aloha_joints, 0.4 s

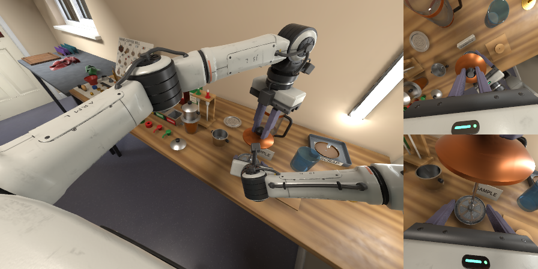R joints 85 11 -122 101 24 -71 -65, 553 -17 23, 76 4 -64, 6 -100 0, 95. L joints 94 -3 -81 50 -93 99 18, 553 -18 194, 0 0 -100, -58 -81 0, 29. Torso joints 379. Base. Camera 145 30 531, 66 27 -70, 37 -93 0
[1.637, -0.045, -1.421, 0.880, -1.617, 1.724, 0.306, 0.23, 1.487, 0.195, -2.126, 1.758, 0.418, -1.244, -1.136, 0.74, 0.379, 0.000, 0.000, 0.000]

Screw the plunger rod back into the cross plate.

[1.642, -0.044, -1.434, 0.881, -1.604, 1.716, -0.597, 0.11, 1.485, 0.197, -2.126, 1.756, 0.421, -1.237, -1.135, 0.66, 0.379, 0.000, 0.000, 0.000]
